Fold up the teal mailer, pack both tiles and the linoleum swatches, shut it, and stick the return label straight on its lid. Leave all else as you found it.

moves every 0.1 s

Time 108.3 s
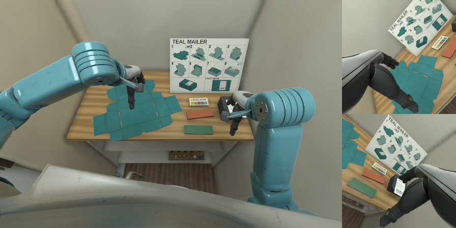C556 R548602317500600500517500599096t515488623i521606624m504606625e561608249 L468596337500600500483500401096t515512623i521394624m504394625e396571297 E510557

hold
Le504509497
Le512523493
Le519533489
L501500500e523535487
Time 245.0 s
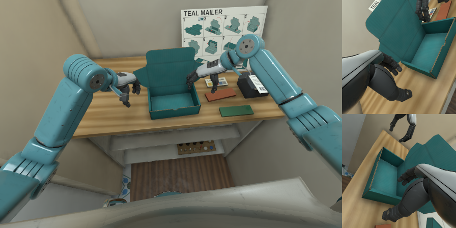C556 R530611357496600501404496526083t515498624i521596625m504596625e589581294 L461606340500600500468500405052t515487625i521420625m504420625e413593269 E492557

R512492491499519498500
R512492492499519498500
R512492492499519498500
R512492492499518498500
R511492492500517499500
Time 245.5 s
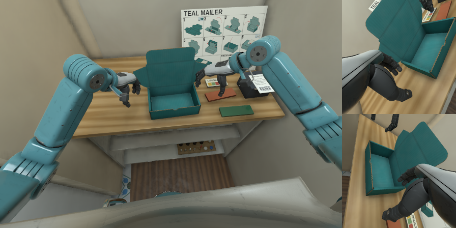C556 R537606352500600500418500557083t515498624i521596625m504596625e598582287 L461606340500600500468500405052t515487625i521420625m504420625e413593269 E492557

R506495495500511499500
hold
hold
hold
hold
hold
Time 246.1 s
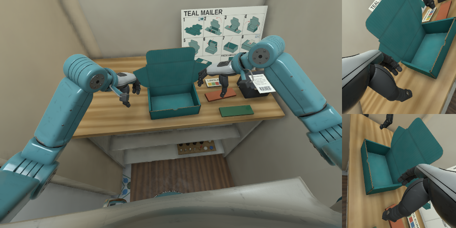C556 R538605352500600500422500562083t515498624i521596625m504596625e599582286 L461606340500600500468500405052t515487625i521420625m504420625e413593269 E492557

R512503498500508500500t500504500i500496500m500497500
R524506496500515500500t500505501i500497501m500498501
R529507495500519500500t501515501i500491501m500495500
R529507496500519501500t500502500i500499500m500499500
R528508496500519500500t500508500i500494500m500497500
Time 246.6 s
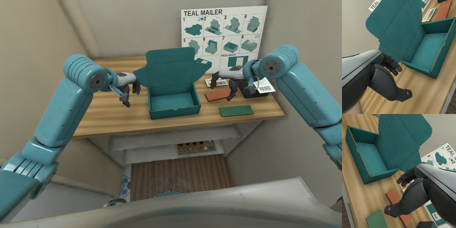C556 R550608350499600500442499582069t515507625i521589626m504592625e606583278 L461606340500600500468500405052t515487625i521420625m504420625e413593269 E492557

R529507496501519500500t499495499i500502499m500499500
R529507496501519500500
R529507496500519500500
R528508496500519500500i500501500
R527510495500518500500
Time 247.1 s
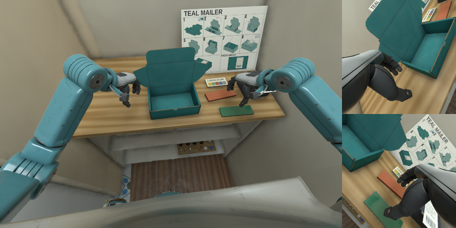C556 R565612347499600501473499596073t515503624i521591625m504591625e612582267 L461606340500600500468500405052t515487625i521420625m504420625e413593269 E492557

R526519495500517499500
R523528496500515499500
R513538498500509500500
R505540500
R500527500
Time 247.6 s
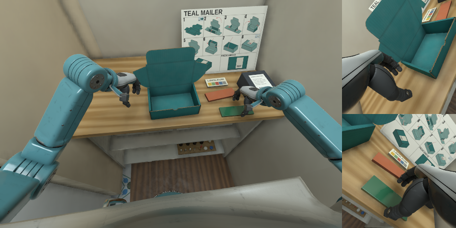C556 R573627346499600501491499600073t515503624i521591625m504591625e612587259 L461606340500600500468500405052t515487625i521420625m504420625e413593269 E492557

hold
R500501500
hold
hold
R501510500t500507500i500494500m500494500
R502519501t500513500i500488500m500489500
